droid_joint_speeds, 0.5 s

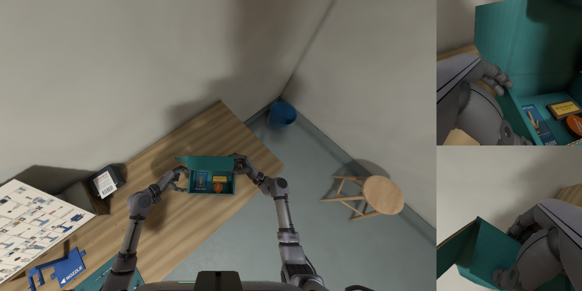R joints -13 5 97 105 -53 -8, 396 -51 153, 1 100 9, 100 -1 0, 33, tips 15 22 124, 23 70 125, 5 69 125, -11 40 65, -27 38 59. L joints -26 15 115 65 -48 -5, 331 159 76, -2 -75 -66, -99 9 -7, 77, tips 16 -1 125, 25 -95 126, 5 -92 125, -11 -40 66, -27 -38 59. Torso joints 684. Base. Head 0 69. Camera 216 0 851, 36 0 -93, 0 -100 0

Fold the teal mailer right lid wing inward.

[0.03, -0.03, -0.02, -0.04, 0.00, 0.01, 0.89, 0.000, 0.006, -0.001, 0.000, -0.006, -0.002, 0.000, -0.007, -0.002, 0.000, 0.000, 0.000, 0.000, 0.000, 0.000, 0.00, 0.00, 0.00, 0.00, 0.00, 0.00, 0.20, 0.000, 0.000, 0.000, 0.000, 0.004, 0.000, 0.000, 0.000, 0.000, 0.000, 0.000, 0.000, 0.000, 0.000, 0.000, 0.000, 0.000, 0.000, 0.000, 0.00, 0.00]
